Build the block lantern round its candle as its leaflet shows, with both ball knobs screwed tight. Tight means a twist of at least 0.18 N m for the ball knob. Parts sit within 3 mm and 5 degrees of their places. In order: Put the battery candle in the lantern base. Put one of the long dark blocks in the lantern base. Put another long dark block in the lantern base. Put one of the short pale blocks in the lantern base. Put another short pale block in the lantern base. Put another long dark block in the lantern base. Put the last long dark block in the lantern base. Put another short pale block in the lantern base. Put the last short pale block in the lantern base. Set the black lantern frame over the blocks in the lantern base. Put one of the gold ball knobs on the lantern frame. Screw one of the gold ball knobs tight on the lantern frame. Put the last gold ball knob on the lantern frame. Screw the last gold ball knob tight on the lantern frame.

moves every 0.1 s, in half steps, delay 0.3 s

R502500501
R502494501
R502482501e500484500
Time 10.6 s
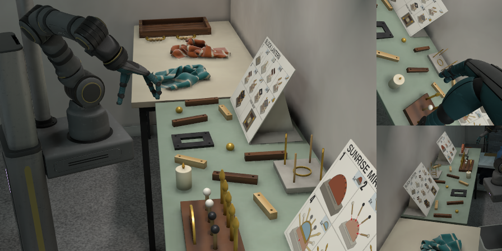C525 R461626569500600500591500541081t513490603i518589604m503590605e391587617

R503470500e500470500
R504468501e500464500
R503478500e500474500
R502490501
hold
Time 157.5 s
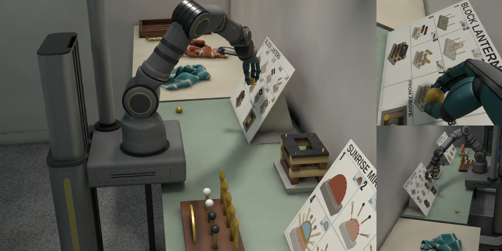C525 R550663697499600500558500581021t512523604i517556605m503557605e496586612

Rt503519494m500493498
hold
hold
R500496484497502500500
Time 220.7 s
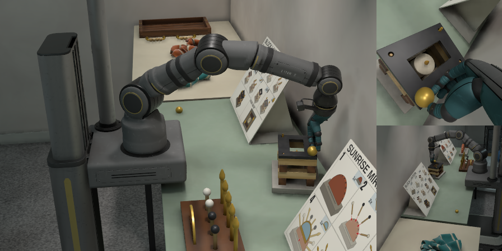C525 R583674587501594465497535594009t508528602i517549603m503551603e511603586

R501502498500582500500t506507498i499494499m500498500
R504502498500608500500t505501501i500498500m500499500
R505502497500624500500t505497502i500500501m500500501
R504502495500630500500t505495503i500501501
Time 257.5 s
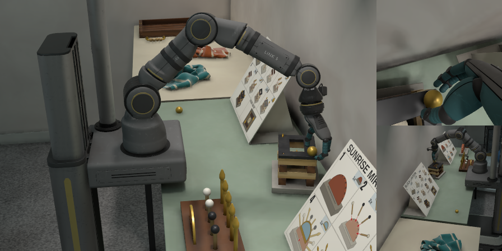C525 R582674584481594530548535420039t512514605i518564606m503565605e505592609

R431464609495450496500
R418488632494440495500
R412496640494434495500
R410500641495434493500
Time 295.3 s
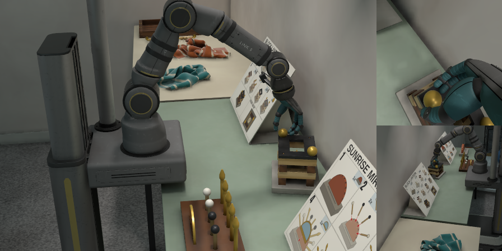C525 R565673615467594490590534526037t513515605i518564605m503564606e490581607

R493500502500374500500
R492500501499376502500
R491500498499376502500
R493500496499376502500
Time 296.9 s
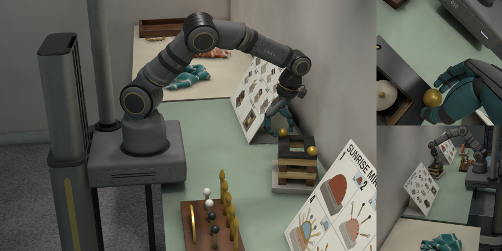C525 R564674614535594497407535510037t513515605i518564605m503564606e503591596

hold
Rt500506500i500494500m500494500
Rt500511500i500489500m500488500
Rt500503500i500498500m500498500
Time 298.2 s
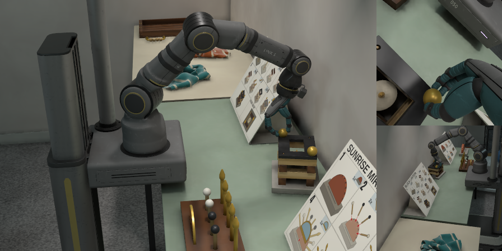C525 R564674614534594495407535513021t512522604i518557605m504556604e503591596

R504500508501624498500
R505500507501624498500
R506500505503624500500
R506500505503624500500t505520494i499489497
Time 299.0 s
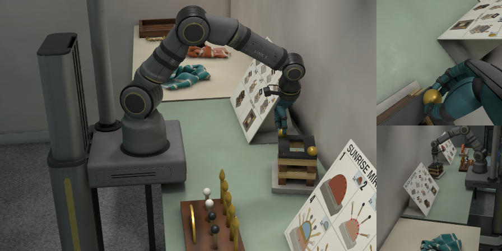C525 R564674615501594465499535594021t512522604i518556605m503556605e498587598

R507500498501624498500
R507500498501624498500
R505500497501624498500
R504500495501624498500
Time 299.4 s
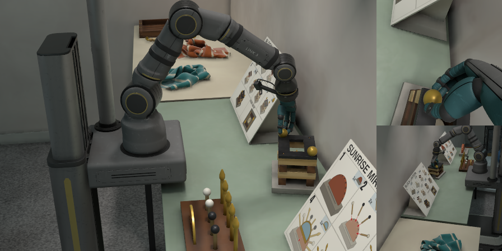C525 R565674615477594474563535569021t512522604i517556605m503556605e494583601

R504500495500624500500
R504500493500624500500
R501502493500624500500
R499502492498624499500
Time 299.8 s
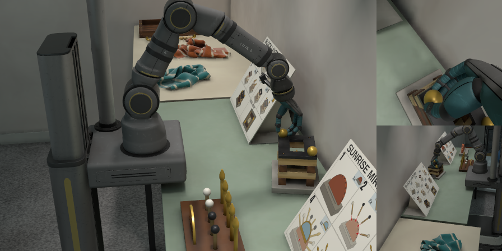C525 R565674615466594497594534509021t513523604i517556605m503556605e490581607

R498500493498624499500
R497500495498624499500
R495502493500624500500
R494502495499624502500
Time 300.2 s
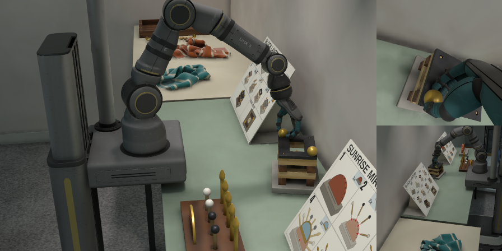C525 R566674614473594521575534443021t513523604i517556605m503557605e489581614

R493502496499624502500
R493502499499624502500
R493500499500624500500
R492502501500624500500
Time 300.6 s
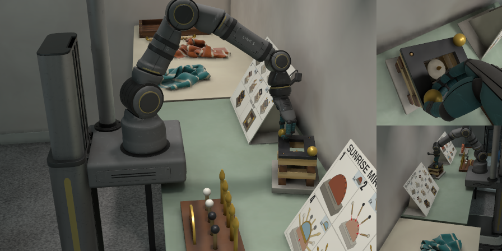C525 R565674614492594533526534410021t514523604i517556605m503557605e491583619

R493502502500614500500e524524525
R495502503502594501500
R496500502502564501500
hold
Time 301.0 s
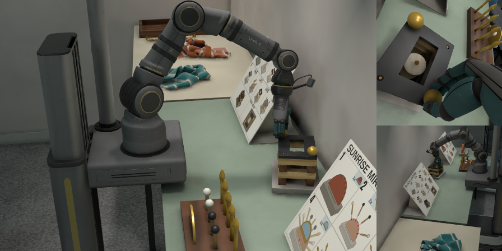C525 R565674613519594529450535420021t514523604i517556605m503557605e495587624

R500502500500512500500
Rt500515495i500490497
Rt500517494i500489496
Rt501518494i500488496
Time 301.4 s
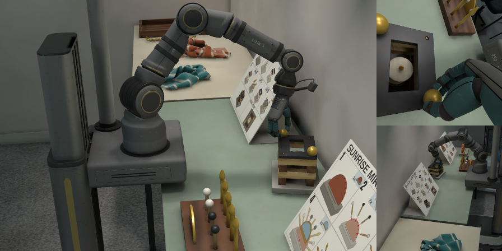C525 R564674614528594520425535444021t515523604i517556605m503556605e498589626

Rt500510497i499494498m500497499
R500500500t501500500i499500500m500500501
Rt500499500i499501500m500501500
Rt500499500i500502500m500502500
Rt500499500i500502500m500502499
Rt500498500i500503500m500503500
Rt499493500i500505500m500505500
Rt499494500
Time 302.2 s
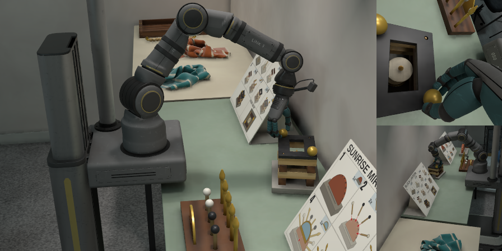C525 R564674614528594520425535444025t514521604i517558605m503558605e498589626

Rt499496500
Rt499499500i500503501
R501498498500490500500
R503496497500470500500i500503501
R504496498500440500500
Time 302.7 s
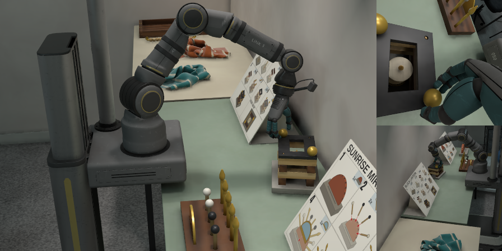C525 R564674614528594520425535444035t513515604i517562605m503563605e498589626

R505496497499410502500i501503500
R507498498499390502500i501501500
R510498498499380502500i500499500
R508498499500376500500
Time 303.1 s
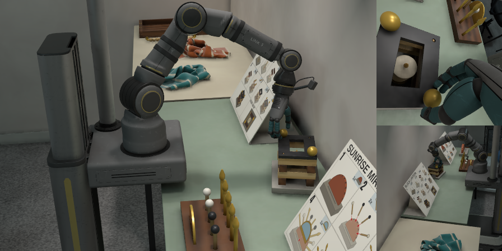C525 R565674614523594526439535429037t513515604i517564606m503563605e497589626

R508498499500376500500
R506498502500376500500
R507500504500376500500
R506500505500376500500
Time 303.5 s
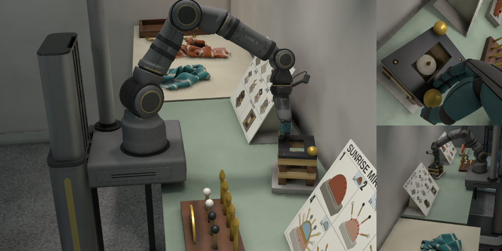C525 R565673614500594534500534406037t513515604i518564606m503563605e493585623

R505498507500376500500
R502498507498376499500
R502498507498376499500
R501500506500376500500
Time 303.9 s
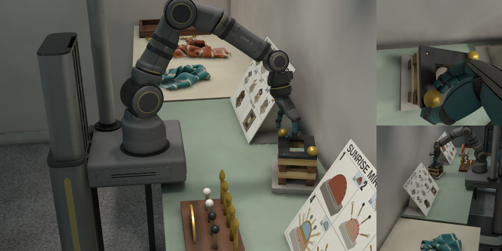C525 R566673614477594525563534431036t513515604i518564606m503563605e490582617

R501500506500376500500
R498500506500376500500
R498500506500374500500
R496498505500374500500
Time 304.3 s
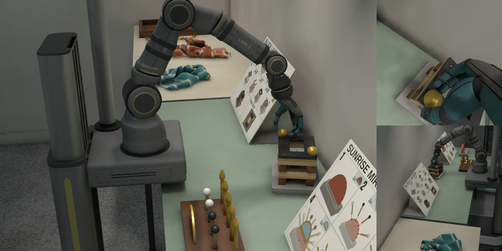C525 R565673615466594503594534491036t513515604i518564606m503563605e489581611

R495498503500374500500
R493500502500376500500
R492500501500376500500
R493500499499376502500
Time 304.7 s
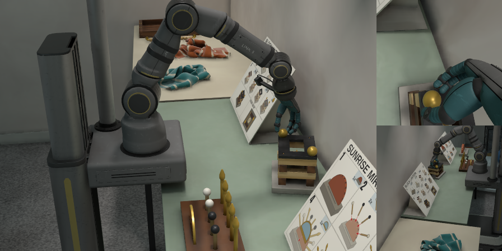C525 R565673616473594479575534557036t513515604i518564606m503564605e491582605

R491500498499376502500
R493500496499376502500
R494500495499376502500
R495502493499376502500
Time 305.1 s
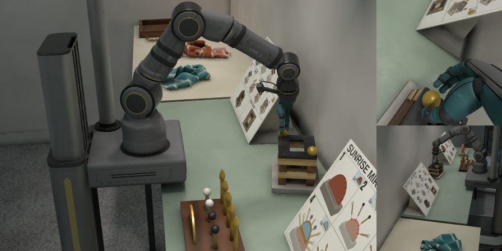C525 R564673615495594466517535592036t513515604i518564606m503564605e495584600

R495502493499376502500
R495504491500376500500
R496502492500376500500
R499502492500386500500
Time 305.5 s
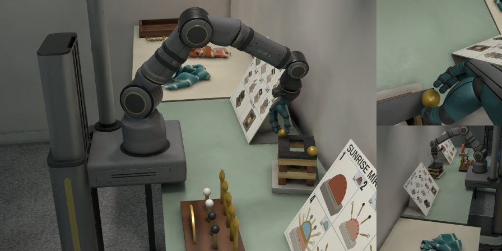C525 R564673615519594470450535579036t513515604i518564606m503564605e500588598

R499502494499406502500
R501502496499436502500
hold
R501500498500488500500
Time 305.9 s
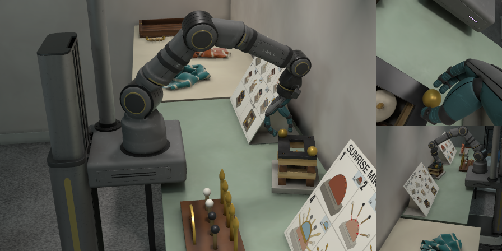C525 R564674614534594490410535527036t513515604i518564606m503564605e503590597

hold
hold
hold
Rt500505500i500493499m500495500
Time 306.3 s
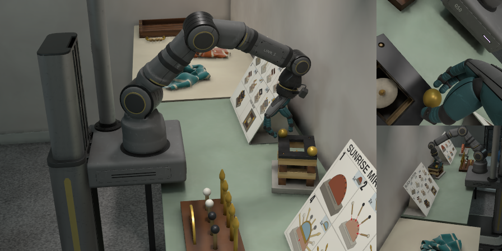C525 R564674614534594497406535507036t513515604i518564606m503564605e503591597

Rt500511500i500488499m500489500
Rt500503500i500497500m500499500
Rt501508498i500496499m500499499
Rt501515495i500491497m500498498
Rt501518494i499488496m500495498
R500500500500510500500t501516495
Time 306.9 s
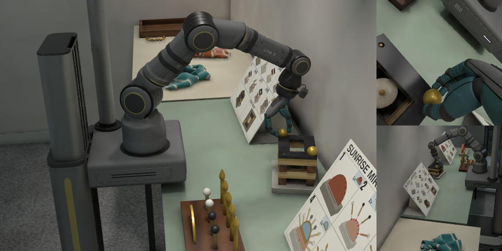C525 R564674614535594497406535507024t513520605i518557605m503557605e503591597

R499500502500530500500t501517495i499487496m501495499
R499500504500560500500
R499500507500590500500i500488497
R501500508501612498500t503518495m500496499
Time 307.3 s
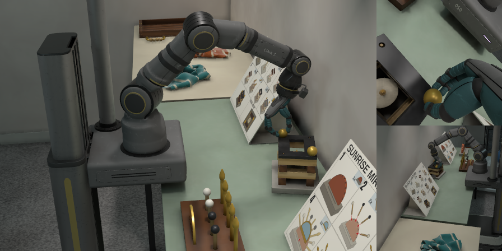C525 R564674614535594497406535507021t513523604i518557605m503557604e503591597

R502500507501620498500
R504500508501624498500
R505500507502624501500
R506500505502624501500
